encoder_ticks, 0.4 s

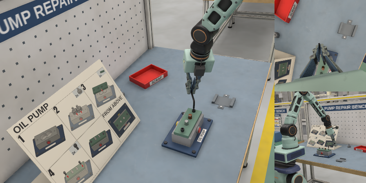R joints 5 23 -12 122 -8 20 52, 478 -162 120, 22 -19 -96, -86 -50 -9, 5. Torso joints 360. Base. Camera 194 620 702, 47 -68 -57, -86 -50 -11
2106,2312,1911,3434,1961,2280,2639,5,360,0,0,2048

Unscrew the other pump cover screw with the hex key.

2074,2327,1890,3422,1944,2297,2668,0,360,0,0,2048
